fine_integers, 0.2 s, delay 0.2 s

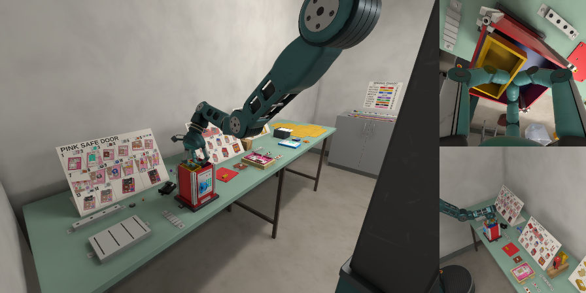R 566 45 169, 1 -4 -100, 20 -98 4, 6, tips 0 -14 137, 8 5 136, -9 5 136. Base. Camera -145 422 559, 76 -54 -35, -58 -82 1
56621,4531,16910,30870,3114,48,570,0,-1395,13740,838,484,13649,-851,492,13586,0,0,0

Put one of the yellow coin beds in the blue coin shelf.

56624,4524,17712,30870,3114,50,1423,0,-1602,13633,1350,749,13652,-1224,676,13587,6,0,4
